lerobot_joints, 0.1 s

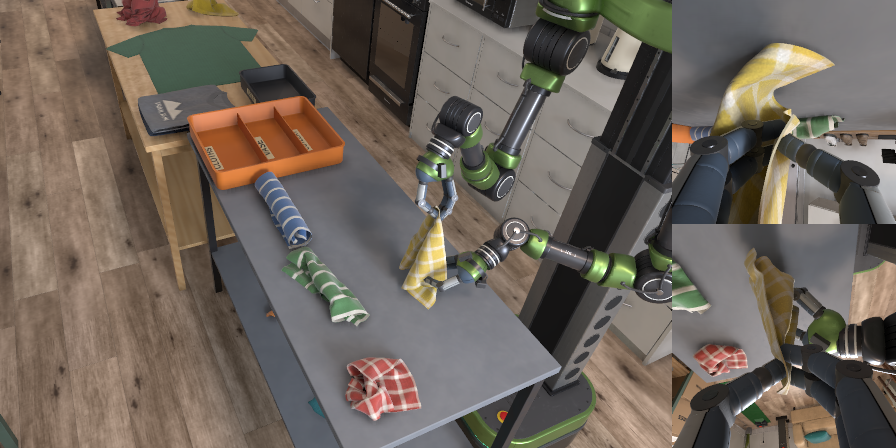R joints -16 13 134 2 -105 -148, 477 -53 262, 0 37 -93, -99 11 5, 0, tips 0 -3 141, 12 4 143, -12 6 144. L joints -43 -14 113 -55 -64 -50, 485 -20 72, 68 -45 -58, 56 83 0, 0, tips 0 2 139, 12 -6 143, -12 -5 143. Torso joints 658. Base. Camera 1146 742 1083, -34 -67 -65, -91 41 5
{"right_j1.pos": -15.9, "right_j2.pos": 13.3, "right_j3.pos": 134.3, "right_j4.pos": 1.9, "right_j5.pos": -105.5, "right_j6.pos": -148.3, "right_grip.pos": 0, "right_thumb_x.pos": 0.0, "right_thumb_y.pos": -2.7, "right_thumb_z.pos": 140.6, "right_index_x.pos": 11.5, "right_index_y.pos": 3.8, "right_index_z.pos": 143.4, "right_middle_x.pos": -11.5, "right_middle_y.pos": 5.6, "right_middle_z.pos": 144.0, "left_j1.pos": -43.0, "left_j2.pos": -14.0, "left_j3.pos": 112.6, "left_j4.pos": -55.2, "left_j5.pos": -63.6, "left_j6.pos": -49.7, "left_grip.pos": 0, "left_thumb_x.pos": 0.0, "left_thumb_y.pos": 2.5, "left_thumb_z.pos": 139.3, "left_index_x.pos": 11.5, "left_index_y.pos": -6.5, "left_index_z.pos": 143.1, "left_middle_x.pos": -11.5, "left_middle_y.pos": -4.9, "left_middle_z.pos": 143.3, "t1.pos": 658.4, "forward.pos": 0.0, "left.pos": 0.0, "turn_left.pos": 0.0}

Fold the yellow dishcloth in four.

{"right_j1.pos": -15.9, "right_j2.pos": 13.3, "right_j3.pos": 134.3, "right_j4.pos": 2.0, "right_j5.pos": -105.5, "right_j6.pos": -148.3, "right_grip.pos": 0, "right_thumb_x.pos": 0.0, "right_thumb_y.pos": 16.2, "right_thumb_z.pos": 128.6, "right_index_x.pos": 11.5, "right_index_y.pos": -11.0, "right_index_z.pos": 135.5, "right_middle_x.pos": -11.5, "right_middle_y.pos": -12.4, "right_middle_z.pos": 134.9, "left_j1.pos": -43.0, "left_j2.pos": -14.0, "left_j3.pos": 112.7, "left_j4.pos": -55.2, "left_j5.pos": -63.6, "left_j6.pos": -49.8, "left_grip.pos": 0, "left_thumb_x.pos": 0.0, "left_thumb_y.pos": -13.4, "left_thumb_z.pos": 130.3, "left_index_x.pos": 11.5, "left_index_y.pos": 8.2, "left_index_z.pos": 136.1, "left_middle_x.pos": -11.5, "left_middle_y.pos": 10.2, "left_middle_z.pos": 135.6, "t1.pos": 658.5, "forward.pos": 0.0, "left.pos": 0.0, "turn_left.pos": 0.0}
